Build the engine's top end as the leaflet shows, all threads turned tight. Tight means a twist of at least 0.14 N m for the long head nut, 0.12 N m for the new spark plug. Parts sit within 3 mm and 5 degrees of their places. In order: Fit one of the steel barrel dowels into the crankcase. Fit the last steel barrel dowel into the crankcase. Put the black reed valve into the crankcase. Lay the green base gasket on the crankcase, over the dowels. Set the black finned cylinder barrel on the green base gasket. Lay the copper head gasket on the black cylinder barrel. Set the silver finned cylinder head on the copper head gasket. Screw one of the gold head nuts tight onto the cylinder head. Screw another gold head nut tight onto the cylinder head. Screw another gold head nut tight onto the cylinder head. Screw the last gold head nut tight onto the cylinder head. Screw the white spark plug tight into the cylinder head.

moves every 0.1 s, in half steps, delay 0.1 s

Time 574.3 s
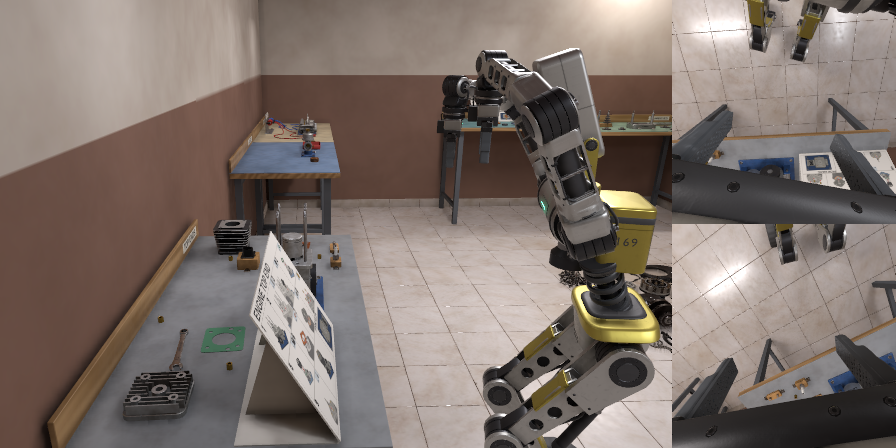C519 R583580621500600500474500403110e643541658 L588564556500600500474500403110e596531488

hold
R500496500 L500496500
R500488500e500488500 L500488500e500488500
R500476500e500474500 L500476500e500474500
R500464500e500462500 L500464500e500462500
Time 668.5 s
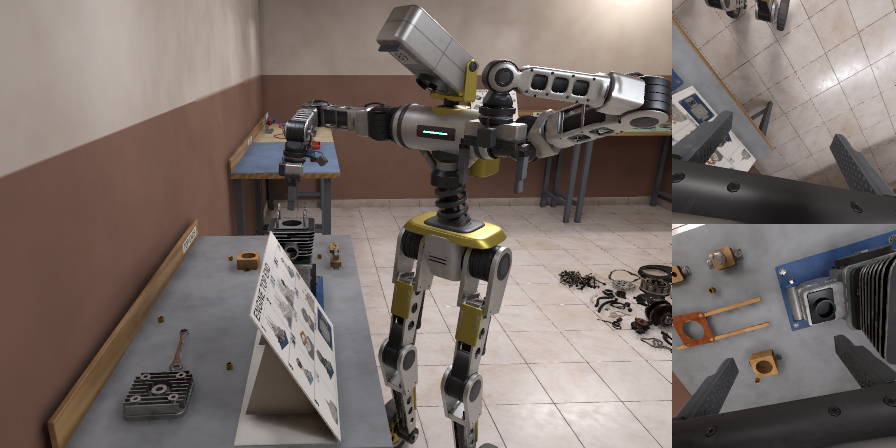C519 R466613622492600499499499400108e482553691 L576569503500600500573500431110e647526500

R495566583501502498500e562496548
R497568582501504498500
R497568582
R498568585499502497500
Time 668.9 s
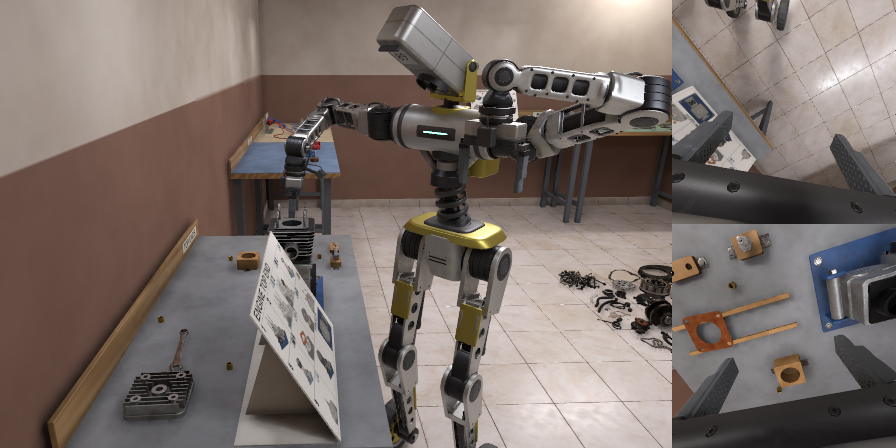C519 R465628639494600500497499400108e495552701 L576569503500600500573500431110e647526500

R496566584500502496500
R497564587500502496500
R497562587502502496500e524496511
R498558590502504496500
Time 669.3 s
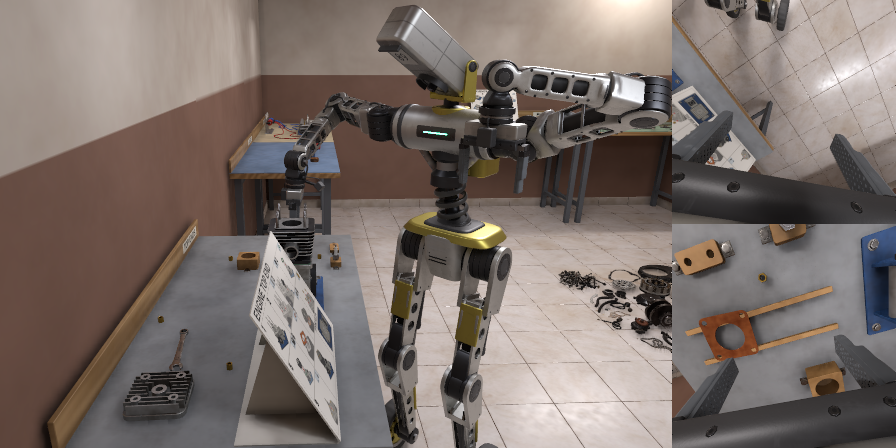C519 R464642658496600499496499400108e503548706 L576569503500600500573500431110e647526500

R499556588500502496500
R501552584500502496500
R501546573
R500540548e495508497
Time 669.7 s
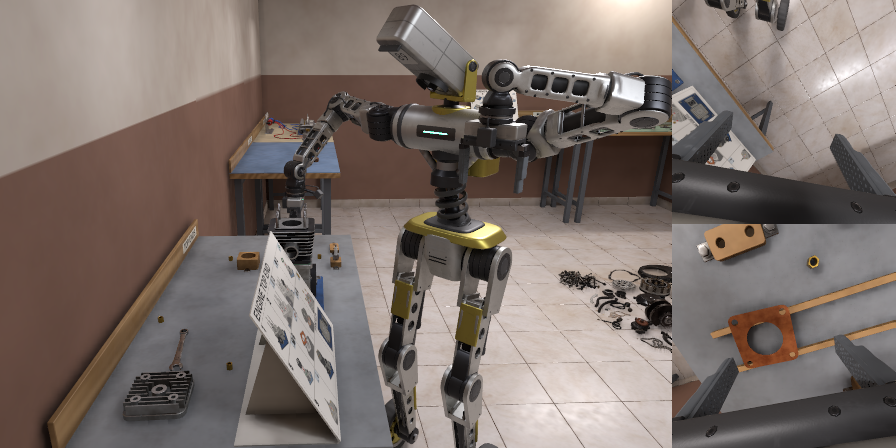C519 R464654676500600499494499400108e506548707 L576569503500600500573500431110e647526500

R500534524e492512498
R499520506
R500506500
hold
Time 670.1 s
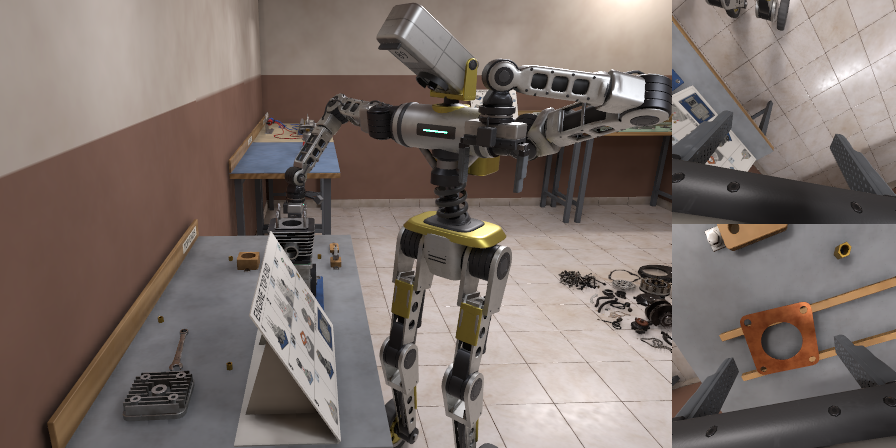C519 R465660681500600499494499400108e504550706 L576569503500600500573500431110e647525500

hold
hold
hold
R499518502e478500490
R498538504501500498500e454502476
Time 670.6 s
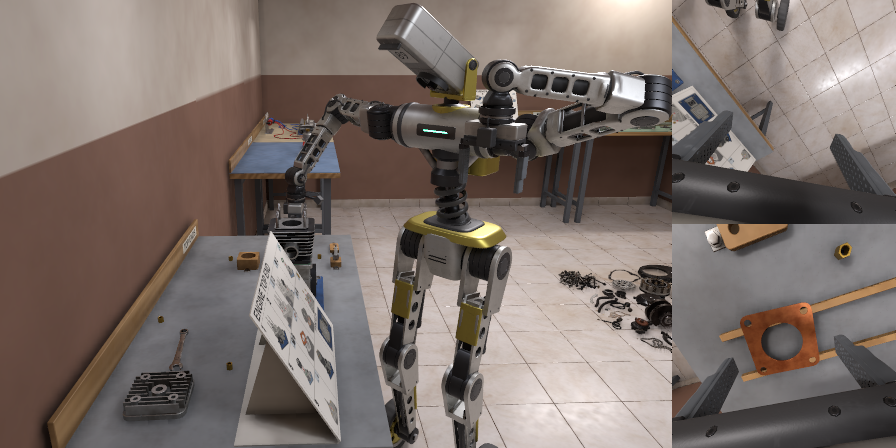C519 R465660681499600500494500400108e504550706 L576569503500600500573500431110e647525500

R498540504e452504476
R497530501e464502479
R499520502
R501518503
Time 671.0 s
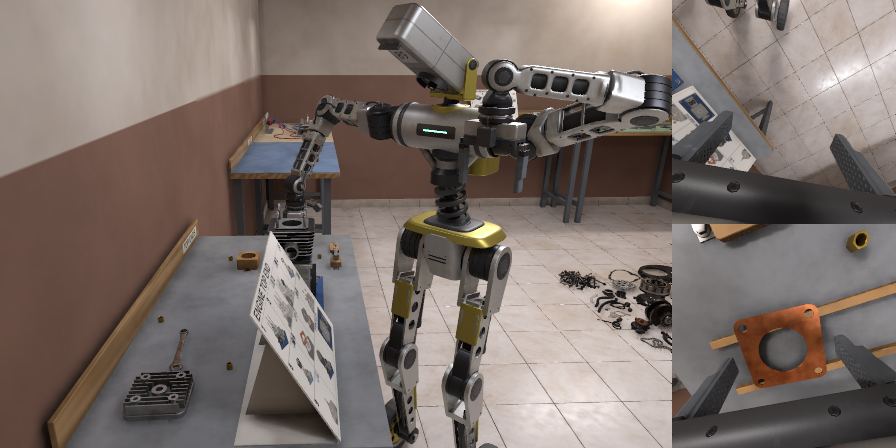C519 R464667681500600500494500400108e496550702 L576569503500600500573500431110e647525500

R500510500
hold
hold
R500500500500500500460
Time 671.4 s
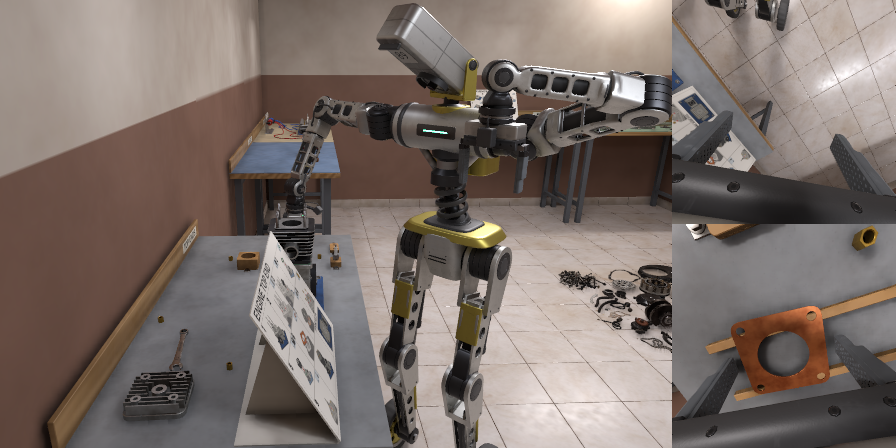C519 R464669681500600500494500400108e493551700 L576569503500600500573500431110e647525500

R500500500500500500460
R500500500500500500460
R500500500500500500490
R500500500500500500490
R500500500500500500490
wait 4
